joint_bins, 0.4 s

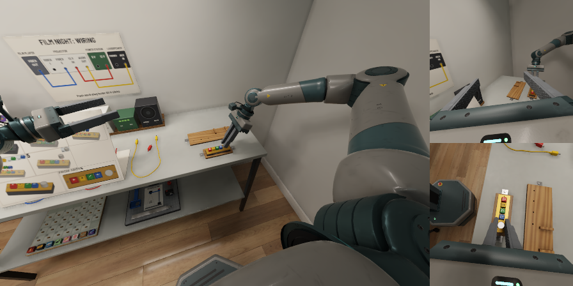R joints 107 63 -122 106 -65 53 -51, 571 -312 49, 7 46 -89, 99 -16 0, 19. L joints 48 37 -26 105 -78 51 -30, 680 100 299, 35 -93 -7, -93 -36 3, 128. Torso joints 619. Camera 129 -37 548, 65 -32 -69, -44 -90 0

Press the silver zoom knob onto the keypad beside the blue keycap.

124 128 128 127 127 125 126 0 128 128 128 128 128 128 128 255 128
